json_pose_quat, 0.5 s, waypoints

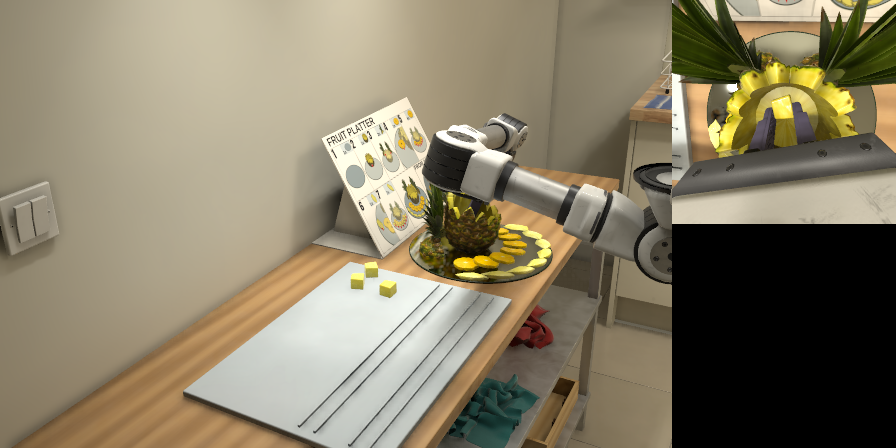R 691 -303 70, 34 10 -94, 27 -96 0, 25. Base. Camera 128 1129 718, 50 -78 -39, -85 -52 -4
{"arm": {"position": [0.691, -0.303, 0.070], "rotation": [0.026, -0.975, -0.134, -0.176], "gripper": 0.025}, "base": [0.000, 0.000, 0.000]}

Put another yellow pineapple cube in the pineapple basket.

{"arm": {"position": [0.691, -0.303, 0.082], "rotation": [0.025, -0.975, -0.133, -0.177], "gripper": 0.030}}
